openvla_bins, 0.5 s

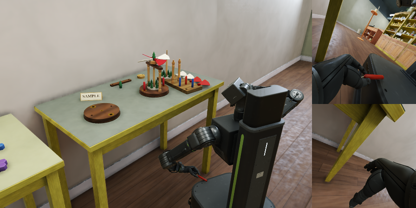R 578 32 1860, 0 90 44, -30 -42 86, 81, tips 13 -10 103, 18 89 104, 3 90 105, -11 90 102, -24 88 86. L 303 515 1838, 66 59 -46, -71 31 -63, 3, tips 13 -27 104, 13 -50 105, 6 -37 57, -8 -34 51, -18 -33 47. Base. Camera 1521, 0 -90 -44

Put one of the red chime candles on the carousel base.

128 128 128 128 128 128 255 128 128 128 128 128 128 128 128 128 128 128 128 128 128 128 128 123 126 128 128 128 0 128 129 128 128 128 128 128 128 128 128 128 128 128 127 127 128 128 128
